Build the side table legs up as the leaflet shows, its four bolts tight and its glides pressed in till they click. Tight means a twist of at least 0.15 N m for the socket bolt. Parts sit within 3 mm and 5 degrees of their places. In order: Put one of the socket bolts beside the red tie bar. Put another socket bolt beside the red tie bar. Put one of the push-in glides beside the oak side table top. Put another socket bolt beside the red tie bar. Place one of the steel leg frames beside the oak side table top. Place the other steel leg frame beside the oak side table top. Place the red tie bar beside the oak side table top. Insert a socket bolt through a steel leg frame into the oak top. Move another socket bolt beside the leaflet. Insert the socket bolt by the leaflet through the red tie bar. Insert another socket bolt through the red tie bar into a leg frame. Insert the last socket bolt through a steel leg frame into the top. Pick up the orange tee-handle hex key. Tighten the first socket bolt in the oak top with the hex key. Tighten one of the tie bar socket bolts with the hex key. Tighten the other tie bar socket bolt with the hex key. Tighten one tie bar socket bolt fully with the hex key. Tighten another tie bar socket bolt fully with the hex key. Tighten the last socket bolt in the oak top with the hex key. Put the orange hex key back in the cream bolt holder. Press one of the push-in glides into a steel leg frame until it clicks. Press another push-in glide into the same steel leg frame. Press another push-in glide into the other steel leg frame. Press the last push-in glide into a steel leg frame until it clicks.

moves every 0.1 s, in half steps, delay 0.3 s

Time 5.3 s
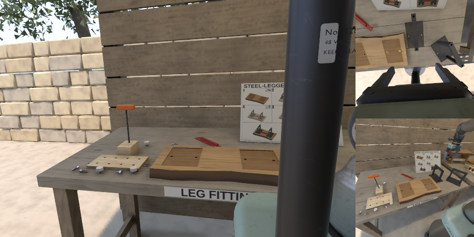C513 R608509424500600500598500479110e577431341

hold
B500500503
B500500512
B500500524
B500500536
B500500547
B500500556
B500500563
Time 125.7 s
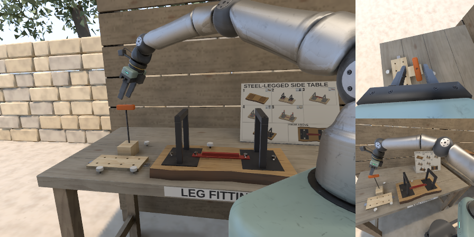C513 R442528478450585514527500596046e532477405

hold
hold
hold
R500508500
R500518500
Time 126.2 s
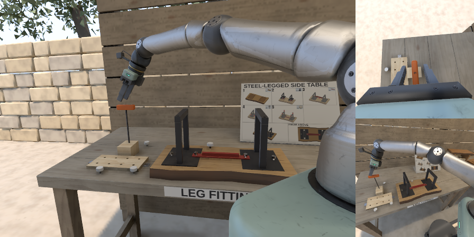C513 R440530479449585511520500598046e530481405

R500532500500502500500
R501542498
R500546500
R500544500
R500532500
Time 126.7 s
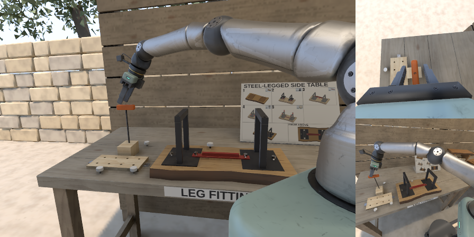C513 R440536479449585511521500598046e531482406

R500518500
R500508500
hold
hold
R500500500500500500460
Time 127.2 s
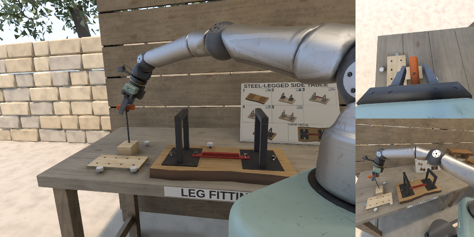C513 R440544479449585511521500598046e532485407

R500500500500500500460
R500500500500500500460
R500500500500500500481
hold
hold
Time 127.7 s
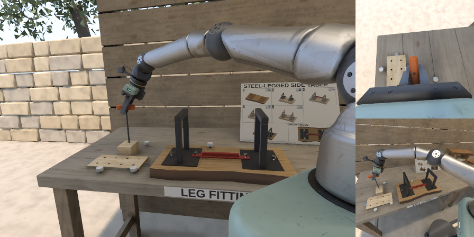C513 R440544479449585511521500598019e532485407

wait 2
R500494500
R500488500
R500476500
R500468500
R500464500
R501466498
R500466500
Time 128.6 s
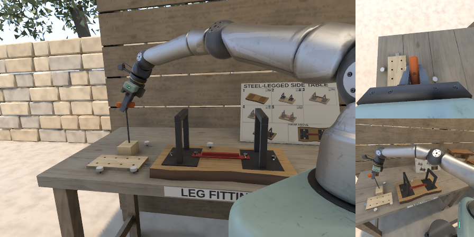C513 R440540479449585511521500598019e531483407

R500464500
R500464500
R500466500
R500476500
R500486500
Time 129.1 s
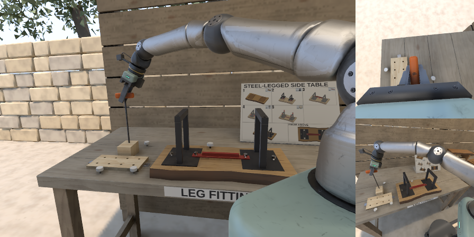C513 R440530479449585511521500598019e530480405

R500492500
hold
hold
hold
hold
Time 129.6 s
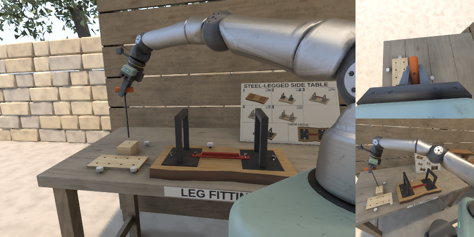C513 R440526479449585511521500598019e529479404

hold
Re489492492
hold
Re487488491
hold
Re487490491
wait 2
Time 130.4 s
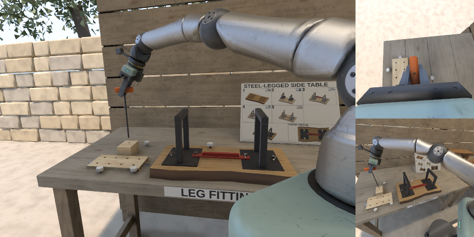C513 R440526479449585511521500598019e527477402

hold
hold
hold
R513500500500498500500
R530498500500494500500
R556494498500488500500
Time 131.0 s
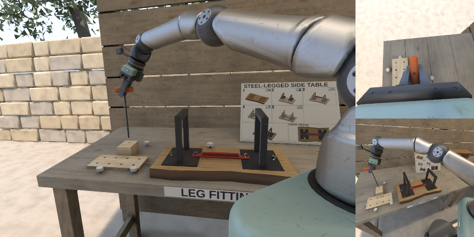C513 R440526479449585511521500598019e526476401

R577494496498484499500
R599494496498480499500
R613494497500476500500
R620492496500476500500
R624492493498474499500
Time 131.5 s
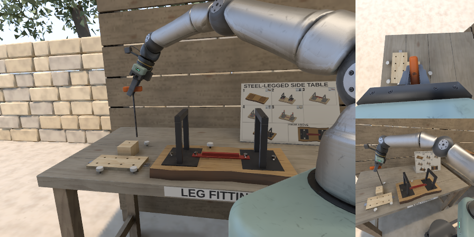C513 R454525479449586506511500599019e541465403

R625494494498474499500
R624494496498474499500
R625494492500470500500
R625496487500468500500
R625498478498462499500
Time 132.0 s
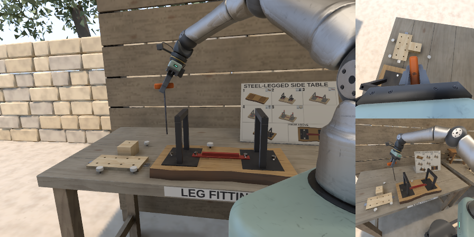C513 R488524477449586493487500599019e565458404

R621500469498456499500
R617502463499450497500
R617504458501446498500
R618506454498444499500
R623506452498442499500
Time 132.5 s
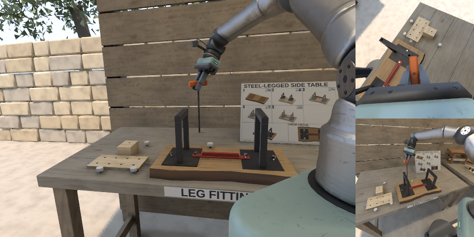C513 R523523472455586476452500588019e583457402

R625506453498442499500
R624504455498442499500
R622504454501440498500
R618506452501440498500
R600504445499440497500
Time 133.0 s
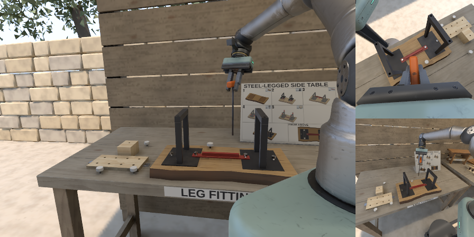C513 R557524459474586455414500550019e595456398

R574506438498440499500
R538506425500440500500
R511506415501442498500
R491510423501452498500e512460456
R483514439498464499500e523486474
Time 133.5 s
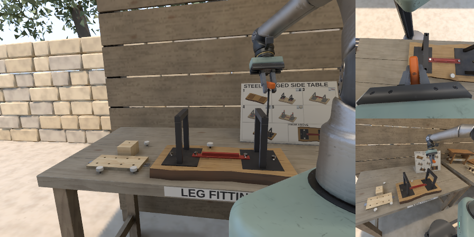C513 R583526443502586448400500495019e603447388

R488518462498478499500e519500490
R491518479500488500500e511504497
R495514493e510508503
R501510498e512512504
hold
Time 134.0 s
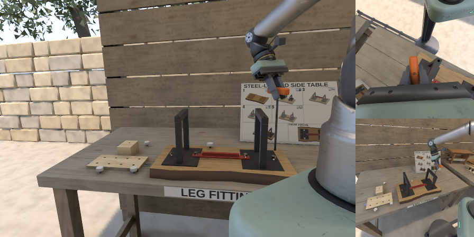C513 R581530426521586453408501460019e607442381

hold
R497500501
hold
hold
hold
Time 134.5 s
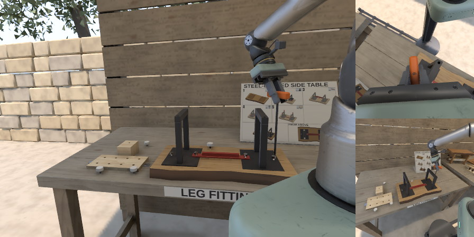C513 R581531426522586453409501459019e609444381

R499504502
R499508502
R499510502
R498508499
R500506500
hold
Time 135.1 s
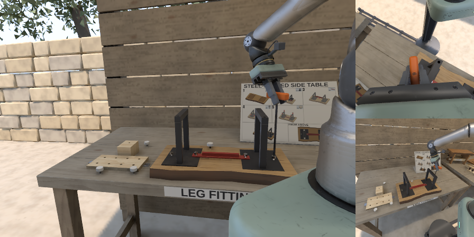C513 R581533426522586453409501459019e608444382

hold
hold
R501498498
R501490498
hold
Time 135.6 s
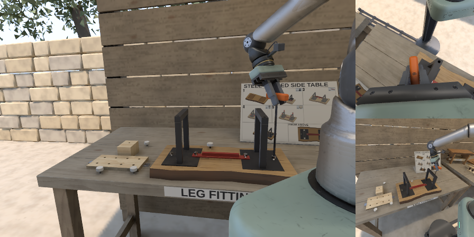C513 R581533426522586453409501459019e608444382

R500500500
R499504502
hold
hold
hold
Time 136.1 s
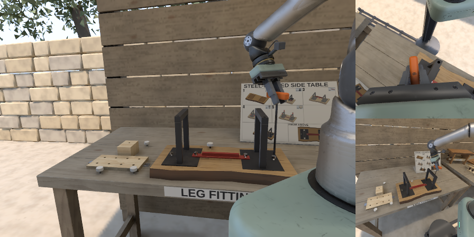C513 R581532426521586453409501459019e608444382

hold
R500502500
R500508500
R500510500
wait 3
R501502498500502500500
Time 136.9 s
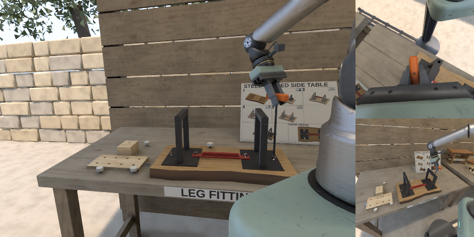C513 R580533426521586453409500459019e608444382

R498502499500516500500
R496502498500532500500
R496502498500538500500
R496502498500538500500
R496502500500538500500
R496502500500540500500
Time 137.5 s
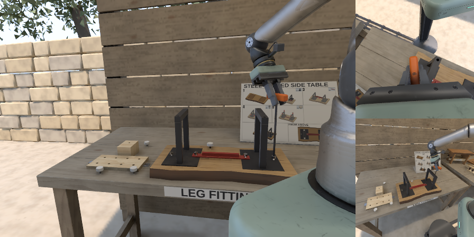C513 R580533426514586450403500474019e609444382

R496502500500540500500
R496502500500538500500
R495502502500538500500
R495502502500540500500
R495502502500540500500
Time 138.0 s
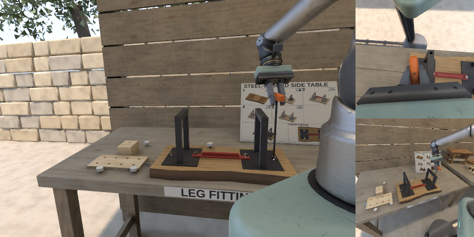C513 R579533426494586449401500511019e612444379

R495502502501538498500
R495502502500538500500e514494482
R496502503500538500500
R496502503500538500500
R496502503500536500500
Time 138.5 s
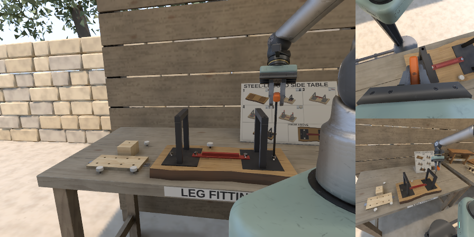C513 R577533426477586454411500546019e614442375

R499506502500524500500
R499508502
hold
hold
hold
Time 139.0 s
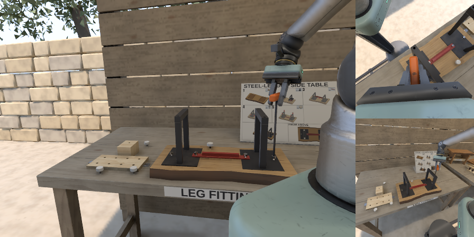C513 R577533427464586463428500570019e616440371

R500504500
R500502500500502500500
R497502501500516500500
R497502501501530498500
R498502504500536500500
R498502504500538500500
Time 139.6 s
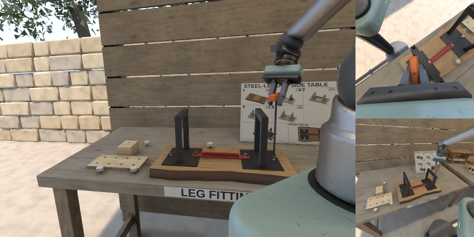C513 R576533427463586464430500571019e616439370

R497502505500540500500
R497502505501538498500
R499502506498538499500
R500502504498538499500
R498502504501538498500
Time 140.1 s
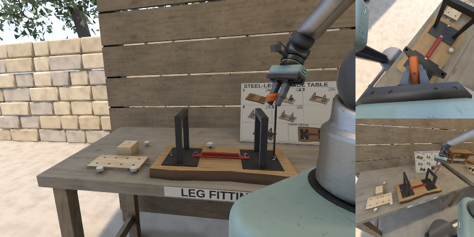C513 R576533428453586479460500591019e615434364

R500502504501538498500
R500502504498538499500
R502502505498538499500
R500502504500538500500
R500502504500538500500
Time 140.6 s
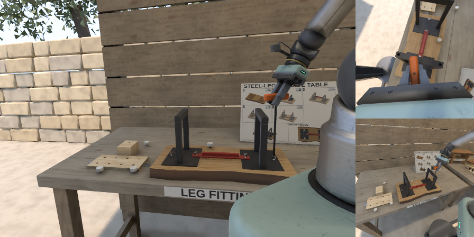C513 R575533429449586498496500600019e612429357

R500502504499536497500
R500502504499534497500
R504504502498522499500
R502508501
hold
